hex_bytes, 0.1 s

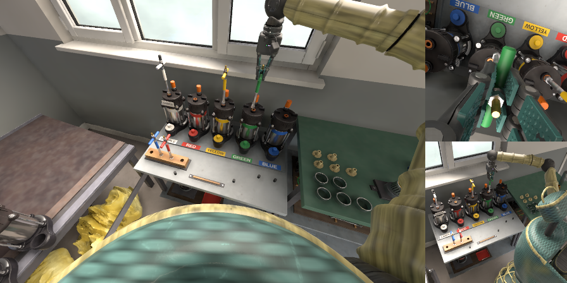R 210 320 649, 0 100 -1, -96 0 29, 12. Base. Camera 821, 0 77 64, 100 0 0

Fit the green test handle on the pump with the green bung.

79E7E881A800800800EFB800800800
